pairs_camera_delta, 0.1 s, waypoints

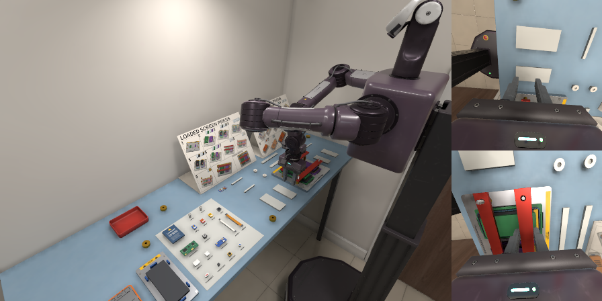R 348 62 1264, 1 86 51, -71 -35 61, 27. L 290 138 1097, 1 86 51, -71 -35 61, 34. Base. Camera 774, -1 -86 -51

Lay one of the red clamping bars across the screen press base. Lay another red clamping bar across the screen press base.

R: position x=+0 y=+9 z=+5 rotation rx=+0.1 ry=+0.0 rz=-0.1 grip=-9 | L: position x=+0 y=+1 z=-1 rotation rx=+0.0 ry=+0.2 rz=+0.1 | base forward=+0 left=+0 turn_left=+0.0
